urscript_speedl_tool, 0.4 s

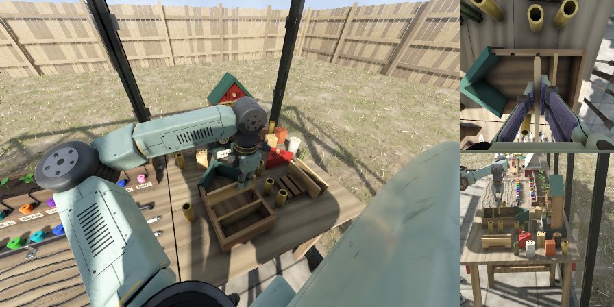R 42 410 330, 0 100 0, 44 0 -90, 8. Base. Camera 562, 0 65 76, 100 0 0

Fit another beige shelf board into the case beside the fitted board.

speedl(in_tool([-0.008, 0.002, 0.027, 0.00, 0.00, 0.01]), a=5)
rq_move(243)
set_base([0.000, 0.000, 0.000])
